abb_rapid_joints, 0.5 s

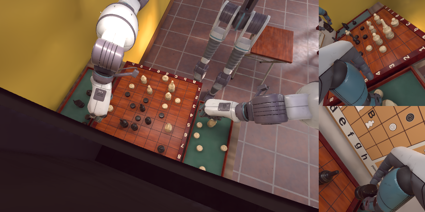R joints 54 36 -40 87 26 -69 2, 839 -300 171, 16 -37 -91, 93 38 1, 14, tips 21 35 153, 23 84 154, 9 54 83. L joints 79 50 -92 105 88 -41 -27, 594 96 108, 1 0 -100, -25 97 0, 21, tips 22 -29 154, 22 -87 155, 9 -54 92. Torso joints 554. Base. Camera 890 30 754, -31 -21 -93, -53 85 -1
T_ROB_R: MoveAbsJ [54.3,36.0,-39.6,87.5,26.5,-68.6,1.8], vmax, fine, tool0;
T_ROB_R: g_MoveTo 13.8;
T_ROB_R: Set_thumb [21.3,35.2,152.9];
T_ROB_R: Set_index [22.7,84.4,154.1];
T_ROB_R: Set_middle [8.9,54.5,83.3];
T_ROB_L: MoveAbsJ [79.4,50.2,-92.2,105.5,87.8,-41.4,-26.9], vmax, fine, tool0;
T_ROB_L: g_MoveTo 20.9;
T_ROB_L: Set_thumb [21.7,-29.3,153.6];
T_ROB_L: Set_index [22.4,-87.3,155.1];
T_ROB_L: Set_middle [8.8,-53.8,92.5];
Set_torso [553.6];
Set_base [0.0,0.0,0.0];

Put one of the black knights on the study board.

T_ROB_R: MoveAbsJ [52.6,30.3,-42.7,97.4,17.8,-80.3,12.3], vmax, fine, tool0;
T_ROB_R: g_MoveTo 0.0;
T_ROB_R: Set_thumb [21.4,37.7,152.4];
T_ROB_R: Set_index [22.6,81.8,153.5];
T_ROB_R: Set_middle [8.9,54.3,83.9];
T_ROB_L: MoveAbsJ [78.6,52.7,-90.8,104.0,96.8,-45.1,-41.3], vmax, fine, tool0;
T_ROB_L: Set_thumb [21.4,-29.0,153.6];
T_ROB_L: Set_index [22.4,-87.0,155.1];
T_ROB_L: Set_middle [8.7,-54.0,92.1];
Set_base [-0.1,-0.2,0.0];
